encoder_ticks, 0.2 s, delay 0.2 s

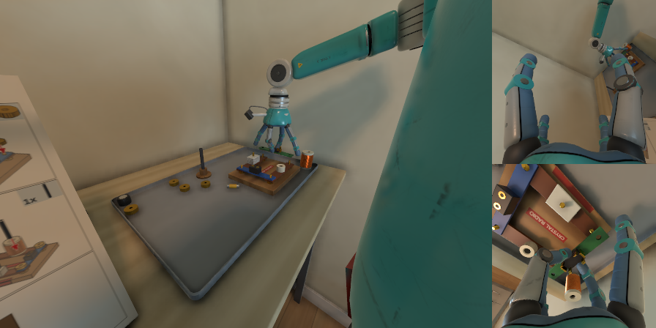R joints 38 96 -52 101 -85 72 -72, 381 -536 79, 1 0 -100, -3 -100 0, 15, tips 0 -14 123, 78 0 121, 0 15 123, -80 0 120. L joints 62 39 -28 139 -121 50 -73, 338 -20 425, 28 -96 -7, -92 -25 -29, 126, tips 0 73 123, 73 0 123, 0 -73 123, -73 0 123. Torso joints 423. Base. Head -51 24. Camera 134 -72 250, 57 -71 -41, -78 -62 0
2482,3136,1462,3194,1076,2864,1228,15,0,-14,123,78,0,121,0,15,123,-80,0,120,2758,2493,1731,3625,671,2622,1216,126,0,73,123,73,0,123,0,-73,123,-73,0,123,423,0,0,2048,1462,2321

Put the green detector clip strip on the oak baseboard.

2468,3136,1457,3195,1072,2845,1200,0,0,-8,120,77,0,120,0,6,119,-78,0,121,2758,2492,1731,3625,670,2622,1216,126,0,73,123,73,0,123,0,-73,123,-73,0,123,423,0,0,2048,1464,2320
